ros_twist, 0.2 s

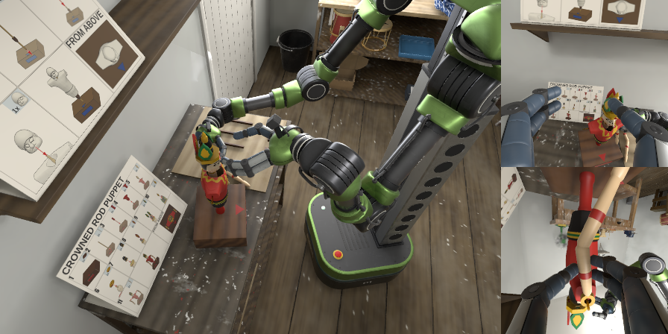R 674 23 981, -6 100 -8, -98 -7 -16, 13, tips 0 -15 146, 12 15 146, -12 15 146. L 604 262 1307, 89 -33 -31, -35 -93 -4, 68, tips 0 43 145, 12 -42 147, -12 -42 147. Base. Camera 618 745 1877, -6 -60 -80, -99 14 -4

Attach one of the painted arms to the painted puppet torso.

right_twist: {linear: {x: 0.000, y: 0.000, z: 0.000}, angular: {x: 0.00, y: 0.00, z: 0.00}}
right_gripper: {position: 0.019}
right_thumb: {thumb_x: 0.000, thumb_y: -0.028, thumb_z: 0.005}
right_index: {index_x: 0.000, index_y: 0.024, index_z: 0.003}
right_middle: {middle_x: 0.000, middle_y: 0.024, middle_z: 0.003}
left_twist: {linear: {x: 0.000, y: 0.000, z: 0.000}, angular: {x: 0.00, y: 0.00, z: 0.00}}
left_gripper: {position: 0.068}
left_thumb: {thumb_x: 0.000, thumb_y: 0.000, thumb_z: 0.000}
left_index: {index_x: 0.000, index_y: 0.000, index_z: 0.000}
left_middle: {middle_x: 0.000, middle_y: 0.000, middle_z: 0.000}
cmd_vel: {linear: {x: 0.000, y: 0.000}, angular: {z: 0.00}}
